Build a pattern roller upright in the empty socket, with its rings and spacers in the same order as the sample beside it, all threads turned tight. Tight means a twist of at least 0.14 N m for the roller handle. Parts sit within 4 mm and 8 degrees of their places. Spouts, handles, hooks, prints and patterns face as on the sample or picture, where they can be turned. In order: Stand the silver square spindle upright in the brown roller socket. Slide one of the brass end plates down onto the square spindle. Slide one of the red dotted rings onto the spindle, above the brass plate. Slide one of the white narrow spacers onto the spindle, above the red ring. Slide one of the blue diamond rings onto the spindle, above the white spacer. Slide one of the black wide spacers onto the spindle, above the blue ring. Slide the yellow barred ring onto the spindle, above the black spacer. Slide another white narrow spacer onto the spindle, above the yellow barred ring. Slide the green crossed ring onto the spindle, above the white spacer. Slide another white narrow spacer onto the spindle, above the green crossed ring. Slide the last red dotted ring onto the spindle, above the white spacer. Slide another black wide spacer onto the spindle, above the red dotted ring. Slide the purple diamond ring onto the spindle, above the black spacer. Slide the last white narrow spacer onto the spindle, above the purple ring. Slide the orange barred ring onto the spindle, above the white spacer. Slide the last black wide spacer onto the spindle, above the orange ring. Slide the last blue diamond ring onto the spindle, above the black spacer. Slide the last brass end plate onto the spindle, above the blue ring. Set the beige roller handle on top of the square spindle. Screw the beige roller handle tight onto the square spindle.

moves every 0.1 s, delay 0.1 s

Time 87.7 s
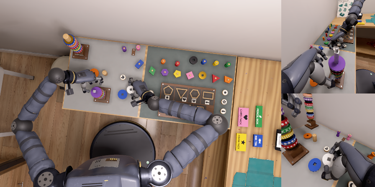C586 R482841282451587491480500598026t516519607i516575608m507544564r490541557l479541552e583772240 L438822285525588459416499446042t516493620i515416620m507455563r490457557l478459551e360799231

R471455503500506500500 L482537533500495500500t501503504m500500507r500502507l501502506
R472455501500506500500m500501499r500501499l500501499 L484540531500495500500t499502501i500497501m500500506r500501504l501501503
R472455500500507500500 L487542529500494499500t499502500m500500505r500500503l500500502
R472455498500507500500e474479524 L493544526500494499500m500501504r500500502l500500502
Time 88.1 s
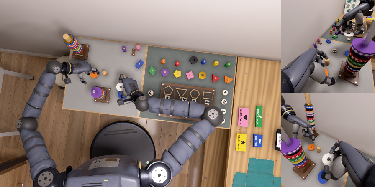C586 R469821282451587495491500600026t516519607i516575608m506545563r490542556l478542551e574766249 L431839299530587460421499439048t516496624i515410626m507456572r490459563l478461556e365803233

R471456495500506500500 L498544521501496500500r500500502e518508507
R471456492500507500500 L501537513501498500500r500500502
R470458489500507500500 L503525506r500500502l501500502
R468463487500507500500 L502513501501499501500
